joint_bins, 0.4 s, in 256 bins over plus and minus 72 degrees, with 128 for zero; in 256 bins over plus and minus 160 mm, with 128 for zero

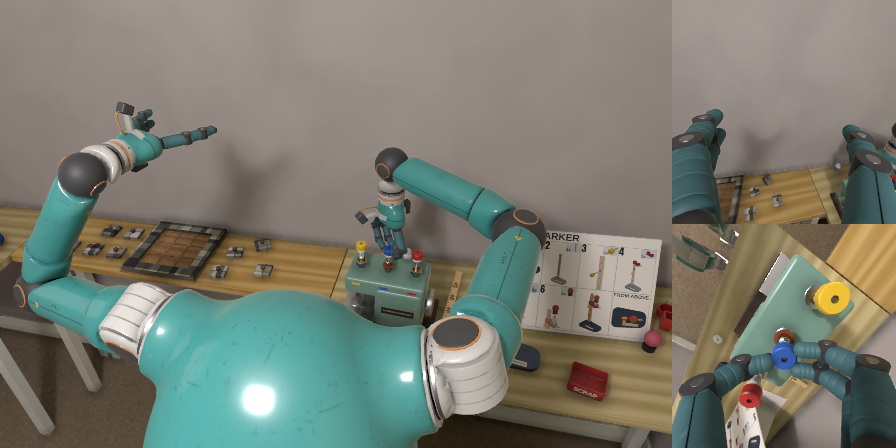R joints 102 42 -65 85 88 -97 29, 538 -67 219, 0 -1 -100, 82 58 0, 16, tips 0 -18 129, 12 17 131, -12 13 131. L joints 38 71 52 142 -110 84 -55, 417 341 567, 98 -17 -7, -17 -99 -2, 126, tips 0 75 145, 12 -74 147, -12 -74 147. Torso joints 429. Base. Camera -401 -199 985, 78 22 -59, 24 -97 -4

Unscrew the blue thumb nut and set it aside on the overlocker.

128 128 127 128 128 129 48 2 128 128 128 128 128 128 128 128 128 128 128 128 128 128 128 128 255 128 128 128 128 128 128 128 128 128 129 128 128 128
